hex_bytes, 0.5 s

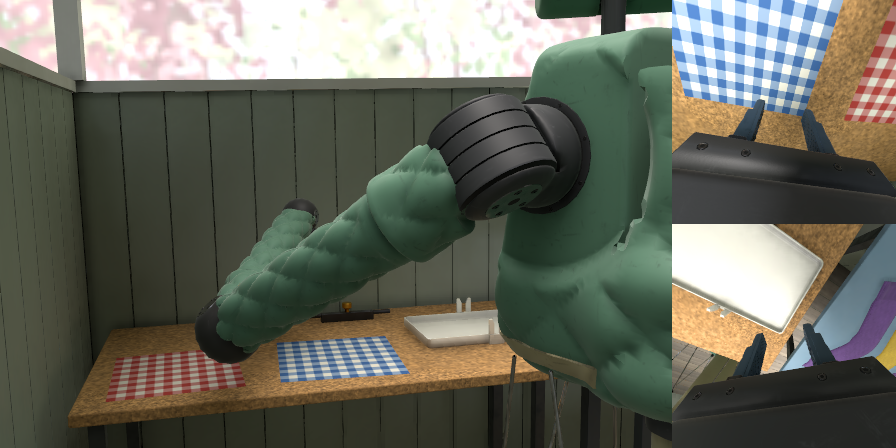R 500 310 1681, 0 100 0, 61 0 79, 52. L -92 390 1567, -1 100 0, -100 -1 -10, 52. Base. Camera 510, 0 13 99, 100 3 0

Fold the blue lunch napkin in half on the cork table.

98A28A9367F580259A85DA668628457F5804CC0861800800802
